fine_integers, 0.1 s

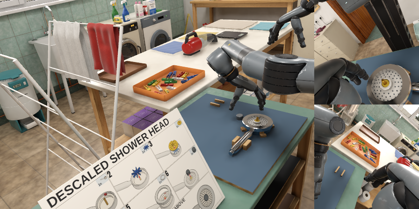R 506 11 314, 0 0 -100, 100 0 0, 96, tips 17 -13 122, 29 106 123, 6 107 125, -18 107 121. L 562 169 93, -1 0 -100, 74 68 -1, 96, tips 17 13 122, 28 -99 125, 6 -101 124, -17 -101 121. Base. Camera 40 1001 633, 71 -54 -46, -65 -75 -13
50581,1087,31359,-22221,-22205,1,9600,1682,-1271,12193,2906,10597,12349,560,10700,12461,-1797,10680,12108,56247,16882,9256,-12595,-28668,24,9600,1719,1292,12171,2833,-9864,12463,560,-10120,12422,-1744,-10094,12091,0,0,0

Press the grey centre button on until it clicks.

50529,1107,31354,-22221,-22206,-2,9600,1682,-1267,12195,2905,10593,12351,560,10697,12462,-1797,10676,12109,58783,16478,9439,-8623,-30118,-16,8180,1717,609,12312,2738,-8913,12455,560,-8928,12423,-1644,-8836,12092,-4,-1,2
